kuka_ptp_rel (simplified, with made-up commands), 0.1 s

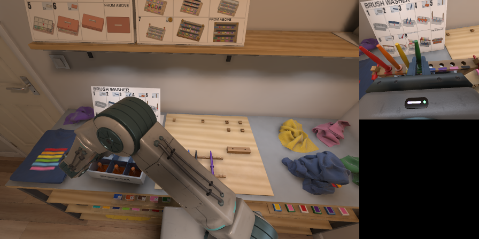R joints -59 48 16 95 -89 67 137, 437 497 205, 86 -9 -50, -10 -99 0, 11. Torso joints 610. Base. Camera 4 154 802, 69 3 -72, 5 -100 0

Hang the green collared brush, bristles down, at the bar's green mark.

PTP_REL {A1 0.03, A2 -0.02, A3 -0.02, A4 0.14, A5 -0.05, A6 -0.04, A7 0.11}
GRIP(25.8)
